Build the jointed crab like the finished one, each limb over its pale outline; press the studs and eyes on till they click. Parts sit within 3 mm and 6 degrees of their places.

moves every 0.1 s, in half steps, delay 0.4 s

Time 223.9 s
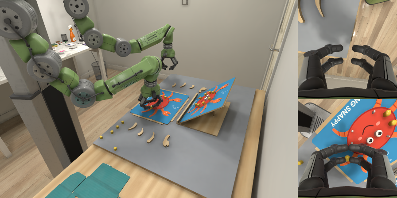C532 R492632449491597521592500538000t518496628i518510628m482511630r482487630e425589416 L526624550501600500407501537019t518517631i518483631m482483630r482517630e454573523

R497494445504434505500
R496494443503432507500
R496496443503432507500
R497496445504432509500
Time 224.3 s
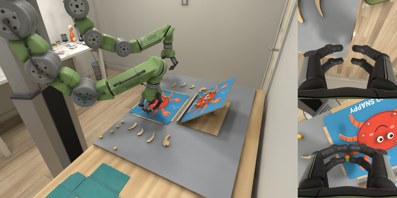C532 R492631439482597518569499573000t518496628i518510628m482511630r482487630e428585414 L526624550501600500407501537019t518517631i518483631m482483630r482517630e454573523

R497496445503432512500
R494496444502434514500
R494498444498434516500
R494498444496432517500
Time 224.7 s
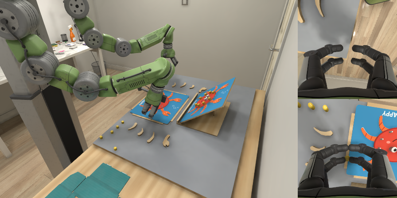C532 R491630427469595509526499597000t518496628i518510628m482511630r482487630e434576412 L525624550501600500407501537019t518517631i518483631m482483630r482517630e454573523

R495498446495432519500
R495498446491434521500
R495498446489434520500e516462513 Le503500501
R495500446486434519500e502482514
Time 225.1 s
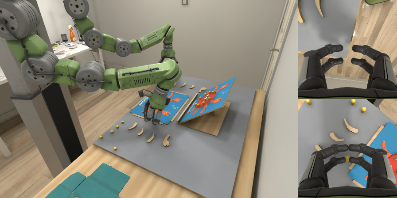C532 R490629414458590490477500597000t518496628i518510628m482511630r482487630e440566412 L526624550501600500407501537019t518517631i518483631m482483630r482517630e454573523

R495502446481434517500e485510515
R492504445476432516500e469534513
R494500444474434515500
R494502444470434512500
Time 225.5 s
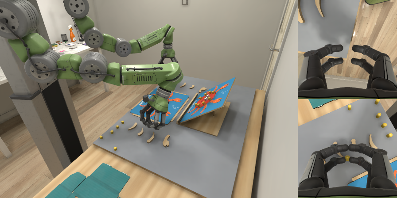C532 R490629400458580458429499570000t518496628i518510628m482511630r482487630e442559414 L526624550501600500407501537019t518517631i518483631m482483630r482517630e454573523

R494504444467434509500
R492506445464434506500
R494506448464438502500
R495508452467444498500
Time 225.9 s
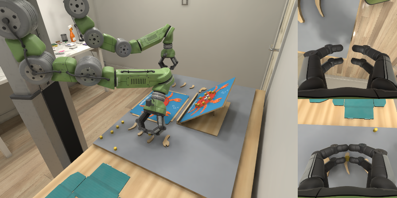C532 R490629388479565427404500528000t518496628i518510628m482511630r482487630e433566416 L526624550501600500407501537019t518517631i518483631m482483630r482517630e454574523

R495508461472454494500
R495508472478464494500
R496506480485474495500
R497508486490484496500
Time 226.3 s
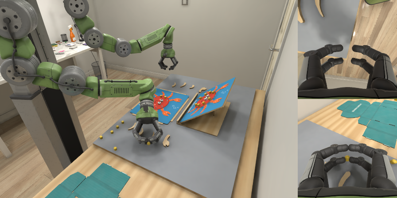C532 R490630377513545412401499485000t518496628i518510628m482511630r482487630e414575413 L525624550501600499407501537019t518517631i518483631m482483630r482517630e454574523

R497512493
R497518497
R499516498
R497512499
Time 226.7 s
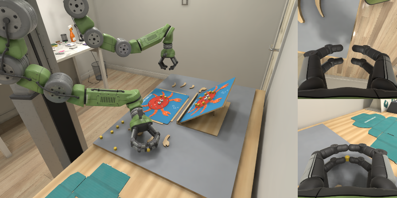C532 R491631373529536411405500469000t518496628i518510628m482511630r482487630e404578410 L525624550501600500407501537019t518517631i518483631m482483630r482517630e454573523

R497506499
hold
hold
hold
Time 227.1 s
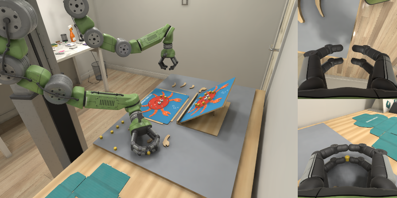C532 R491634373529535411405500469000t518496628i518510628m482511630r482487630e405580411 L526624550501600500407501537019t518517631i518483631m482483630r482517630e454574523

hold
R497502499
hold
hold
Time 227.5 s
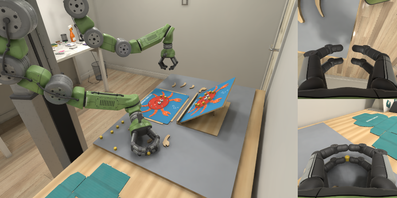C532 R491634373529535411405500469000t518496628i518510628m482511630r482487630e405580411 L525624550501600500407501537019t518517631i518483631m482483630r482517630e454574523

hold
Rt500499501i500499500m500494497r500506497
Rt500494501i500503501m500499498r500502498
Rt500488502i500507502m500505500r500496500
Rt500487502i500509503m500507501r500494501
Rm500508501r500493501
Rm500507501r500494501
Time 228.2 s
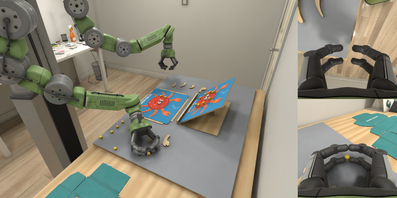C532 R490635373529535411405500469000t518494628i518510628m482511630r482488630e405580411 L525624550501600500407501537019t518517631i518483631m482483630r482517630e454574523

Rm500506501r500495501
hold
hold
hold
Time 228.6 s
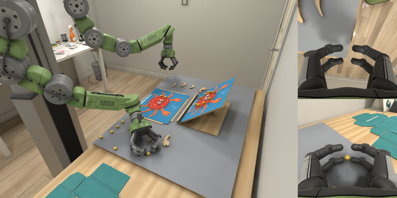C532 R491635373529535411405500469020t518482630i518518630m482517630r482483630e405580411 L525624550501600500407501537019t518517631i518483631m482483630r482517630e454574523

R499494498m500501501r500499501
R499486498m500500501r500500501
R499480498m500498500r500501500
R497478499r500502499
R497482499m500498499r500502499
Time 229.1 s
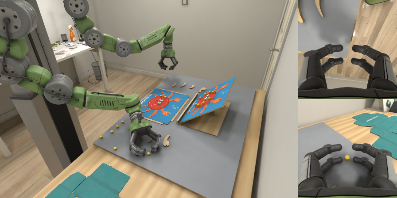C532 R490635373529535411405500469021t518481630i518519631m482521631r482480631e405580411 L525624550501600500407501537019t518517631i518483631m482483630r482517630e454574523

R497488499
R499494498
Rm500499500
hold
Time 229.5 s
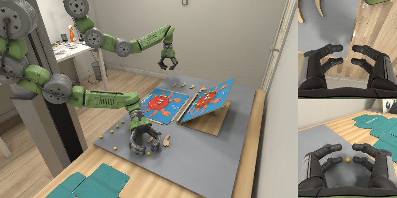C532 R490631373529535411405500469021t518481630i518519631m482520631r482480631e403579410 L526624550501600500407501537019t518517631i518483631m482483630r482517630e454574523

hold
R497498499i500498499m500498499r500502499
R497496499t500503499i500495498m500495498r500505498
R497496499503500501500t500501500i500498500m500498500r500501500
R497496499505498502500t500503499i500496499m500496499r500504499
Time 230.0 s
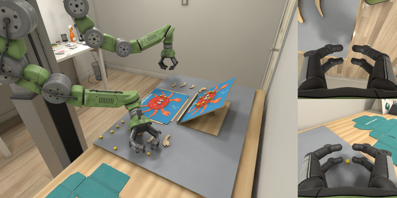C532 R491630373529535411405500469021t518481630i518519631m482518631r482481630e403578410 L526624550501600500407501537019t518517631i518483631m482483630r482517630e454574523

R497498499510498503500t500500501i500502501m500502501r500498501
R497500499515498505500
R496500502520498507500r500498501
R496500502523496508500t500499500
R496500502525496509500
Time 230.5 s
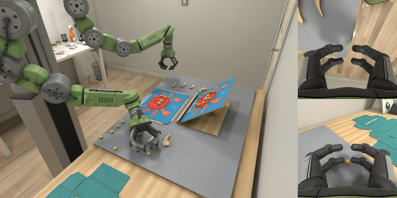C532 R491629373530539413405500468015t518484630i518515630m482515630r482485629e402578410 L525624550501600500407501537019t518517631i518483631m482483630r482517630e454574523

R496500502527496508500
R496502502528496510500
R496502502526496511500
R496502502526496511500
